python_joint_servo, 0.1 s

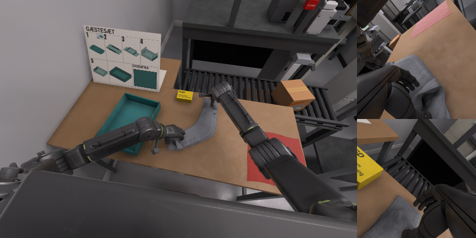R joints 38 8 -40 61 6 -59 41, 636 -98 842, -1 0 -100, 100 -8 -1, 47, tips 13 10 104, 18 69 105, 3 69 106, -11 69 102, -23 71 92. L joints 16 39 -54 110 42 -46 -10, 386 66 826, 3 -5 -100, -49 87 -5, 50, tips 13 -8 104, 18 -70 105, 3 -71 105, -10 -71 103, -23 -73 92. Torso joints 818. Base. Head 8 59. Camera 121 11 1472, 51 7 -86, 14 -99 0
right.servo_j([0.670, 0.142, -0.704, 1.073, 0.108, -1.036, 0.708])
right.gripper.move(0.047)
right.move_thumb(0.013, 0.010, 0.104)
right.move_index(0.018, 0.069, 0.105)
right.move_middle(0.003, 0.069, 0.106)
right.move_ring(-0.011, 0.069, 0.102)
right.move_little(-0.023, 0.071, 0.092)
left.servo_j([0.287, 0.689, -0.951, 1.912, 0.730, -0.811, -0.167])
left.gripper.move(0.050)
left.move_thumb(0.013, -0.008, 0.104)
left.move_index(0.018, -0.070, 0.105)
left.move_middle(0.003, -0.071, 0.105)
left.move_ring(-0.010, -0.071, 0.103)
left.move_little(-0.023, -0.073, 0.092)
torso.move(0.818)
base.move(0.000, 0.000, 0.000)
head.move(0.145, 1.027)

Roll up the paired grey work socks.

right.move_thumb(0.013, 0.009, 0.104)
right.move_middle(0.003, 0.068, 0.105)
right.move_ring(-0.010, 0.069, 0.102)
left.servo_j([0.279, 0.682, -0.956, 1.887, 0.726, -0.785, -0.180])
